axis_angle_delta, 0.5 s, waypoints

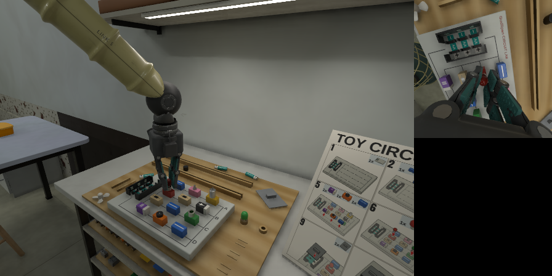R 712 -426 885, 1 1 -100, 53 -85 -1, 15. Camera 197 -602 1213, 93 12 -35, 13 -99 1

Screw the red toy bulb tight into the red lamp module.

position: 0.0 0.1 -0.1; rotation: 0.00 0.00 -1.00 59.6; gripper: 2.6
